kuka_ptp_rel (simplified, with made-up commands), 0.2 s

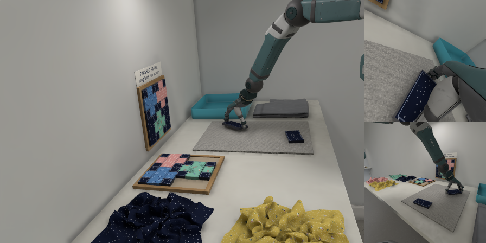R joints 58 79 68 -5 3, 441 -568 27, 4 0 -100, 50 -87 2, 96, tips 15 -19 119, 21 111 122, 4 111 123. Torso joints 796. Base. Camera 685 837 518, 0 -95 -30, -99 3 -10

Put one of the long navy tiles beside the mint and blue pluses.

PTP_REL {A1 -1.23, A2 -3.59, A3 4.91, A4 -1.32, A5 0.18}
SET_thumb({thumb_x 1.1, thumb_y 0.7, thumb_z 0.3})
SET_index({index_x 0.3, index_y 1.4, index_z -0.7})
SET_middle({middle_x 0.9, middle_y -0.8, middle_z -0.3})
